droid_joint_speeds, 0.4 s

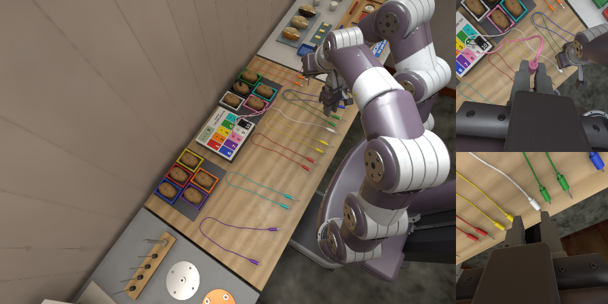R joints 24 22 15 129 0 26 1, 274 -285 115, -19 9 -98, -42 -91 0, 26. L joints -50 15 -7 94 0 50 -4, 370 -175 414, 30 -35 -89, -80 -60 -3, 11. Torso joints 770. Base. Camera 247 344 1017, 30 -26 -92, -83 -54 -12

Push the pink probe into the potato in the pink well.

[0.00, 0.00, 0.00, 0.00, 0.00, 0.00, 0.00, 0.73, 0.01, 0.52, 0.15, -0.27, -0.01, 0.01, 0.06, 1.00, 0.000, 0.000, 0.000, 0.000]
